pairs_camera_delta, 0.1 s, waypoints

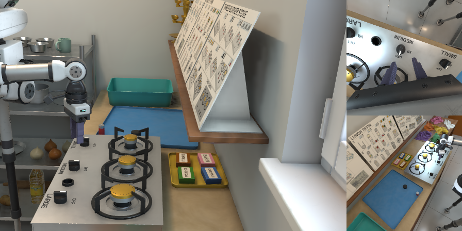R -313 70 1246, -6 95 31, -55 -29 78, 42. Base. Camera 667, 5 -94 -33

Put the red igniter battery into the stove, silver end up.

position x=+0 y=-36 z=+104 rotation rx=+1.5 ry=-17.1 rz=-5.8 | base forward=+0 left=+0 turn_left=+0.0
